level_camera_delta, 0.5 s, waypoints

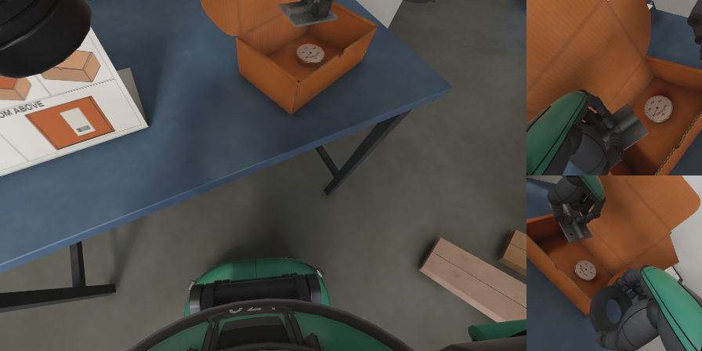R 271 186 456, 0 100 1, -83 0 56, 68, tips 15 11 124, 21 95 127, 4 93 125, -13 92 122, -27 91 109. L 86 209 405, 0 100 0, 38 0 -93, 0, tips 18 -38 106, 18 -61 107, 6 -45 63, -10 -43 56, -22 -42 51. Base. Head -5 50. Camera 356, 2 91 42, 100 -2 0

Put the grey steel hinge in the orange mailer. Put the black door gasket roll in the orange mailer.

R500500500500500500485t499537492i500490501m501481498r501494500l500502499 L489590516500501500499t503481486i503516489m500500500r500501500l500500500 E501500
